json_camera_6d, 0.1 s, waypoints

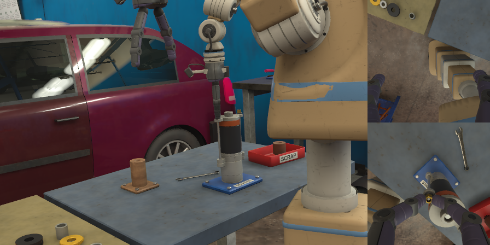R 99 -29 1331, 8 98 19, 8 -20 98, 6, tips 0 -12 146, 0 11 146. L -58 -133 919, 7 98 19, 44 -21 88, 126, tips 0 75 146, 0 -74 147. Base. Camera 470, -7 -98 -19
{"right": {"position": [0.099, -0.029, 1.331], "rotation": [-0.994, 0.060, 0.091, 0.078, -0.197, 0.977], "gripper": 0.006, "thumb": [0.000, -0.012, 0.146], "index": [0.000, 0.011, 0.146]}, "left": {"position": [-0.058, -0.133, 0.919], "rotation": [-0.897, -0.019, 0.441, 0.435, -0.206, 0.876], "gripper": 0.126, "thumb": [0.000, 0.075, 0.146], "index": [0.000, -0.074, 0.147]}, "base": [0.000, 0.000, 0.000]}

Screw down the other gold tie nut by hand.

{"right": {"position": [0.099, -0.029, 1.331], "rotation": [-0.851, -0.041, 0.524, 0.520, -0.208, 0.828], "gripper": 0.000, "thumb": [0.000, -0.004, 0.143], "index": [0.000, 0.002, 0.142]}, "left": {"position": [-0.058, -0.133, 0.919], "rotation": [-0.897, -0.020, 0.441, 0.435, -0.206, 0.877], "gripper": 0.126, "thumb": [0.000, 0.075, 0.146], "index": [0.000, -0.074, 0.147]}, "base": [0.000, 0.000, 0.000]}
